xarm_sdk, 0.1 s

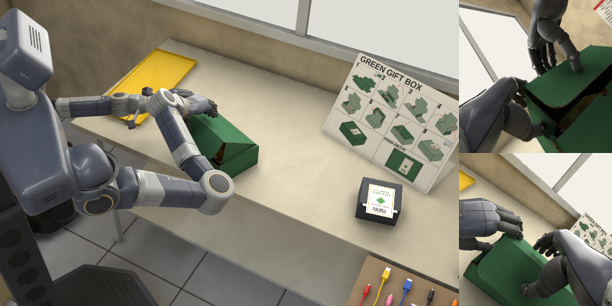R 527 33 156, 23 5 -97, 95 21 24, 70, tips 15 3 124, 21 88 125, 4 88 125, -13 89 121, -27 89 109. L 551 111 116, 66 -47 -59, -48 34 -81, 49, tips 14 -20 124, 21 -85 125, 4 -83 125, -12 -78 122, -28 -80 109. Base. Camera -157 -1022 1263, 43 56 -71, 80 -60 2
right.set_servo_cartesian([527.3, 32.7, 156.3, 166.1, 0.1, 102.6])
right.set_gripper_position(616)
right.move_thumb(15.0, 3.3, 124.4)
right.move_index(20.9, 87.8, 125.5)
right.move_middle(3.8, 88.0, 125.0)
right.move_ring(-12.7, 88.6, 121.4)
right.move_little(-26.9, 88.9, 109.3)
left.set_servo_cartesian([551.0, 111.1, 115.9, -125.9, 0.0, -125.3])
left.set_gripper_position(435)
left.move_thumb(14.3, -20.0, 124.2)
left.move_index(20.9, -85.2, 125.0)
left.move_middle(4.0, -83.1, 125.4)
left.move_ring(-12.1, -78.0, 121.6)
left.move_little(-27.6, -79.7, 109.0)
base.move(0.0, 0.0, 0.0)

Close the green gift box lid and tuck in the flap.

right.set_servo_cartesian([540.7, 33.5, 146.3, 165.4, 0.2, 102.7])
right.set_gripper_position(593)
right.move_thumb(15.0, 6.5, 124.4)
right.move_index(20.9, 87.9, 125.5)
right.move_middle(3.9, 88.2, 125.0)
right.move_ring(-12.7, 88.7, 121.4)
right.move_little(-27.2, 90.5, 109.2)
left.set_servo_cartesian([554.1, 111.3, 109.5, -125.9, 0.0, -125.1])
left.set_gripper_position(523)
left.move_thumb(15.0, -8.8, 124.7)
left.move_index(20.8, -82.0, 125.1)
left.move_middle(4.0, -82.8, 125.5)
left.move_ring(-12.1, -77.8, 121.6)
left.move_little(-27.5, -79.7, 108.9)
base.move(0.2, 0.3, 0.0)
